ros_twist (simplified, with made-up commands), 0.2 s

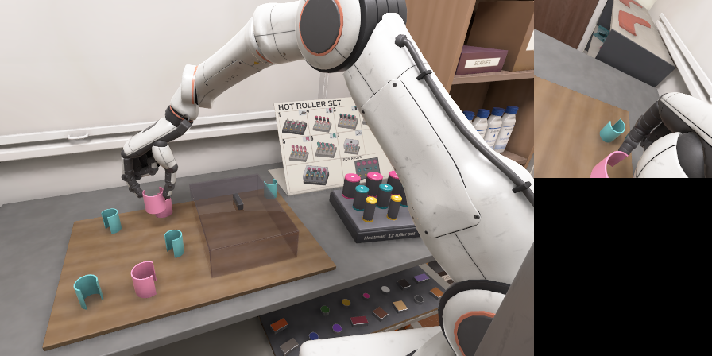R 608 470 124, 0 0 -100, 13 99 0, 27, tips 21 33 177, 21 100 178, 9 63 90, -14 59 80, -31 59 73. Base. Camera -115 283 540, 87 -12 -47, -13 -99 2

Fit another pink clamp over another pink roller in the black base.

twist: {linear: {x: 0.013, y: -0.131, z: 0.222}, angular: {x: 0.01, y: -0.02, z: -0.38}}
gripper: {position: 0.012}
thumb: {thumb_x: 0.000, thumb_y: 0.000, thumb_z: 0.000}
index: {index_x: 0.000, index_y: 0.000, index_z: 0.000}
middle: {middle_x: 0.000, middle_y: 0.000, middle_z: 0.000}
ring: {ring_x: 0.000, ring_y: 0.000, ring_z: 0.000}
little: {little_x: 0.000, little_y: 0.000, little_z: 0.000}
cmd_vel: {linear: {x: 0.000, y: 0.000}, angular: {z: 0.00}}
